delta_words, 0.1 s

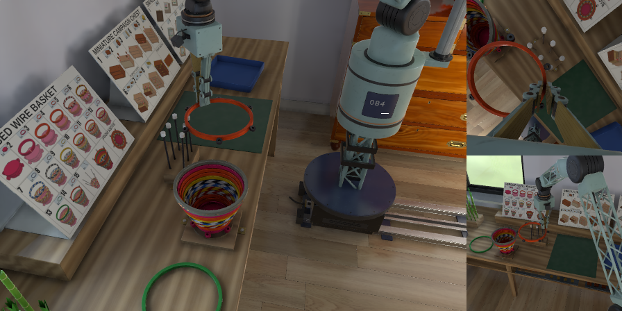R -94 606 964, 0 100 -1, -54 1 84, 9. Base. Camera 859, 0 66 75, 100 0 0

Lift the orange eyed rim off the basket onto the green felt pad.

R left 1 up 4 away 53 ccw 3 close 9 B500500500
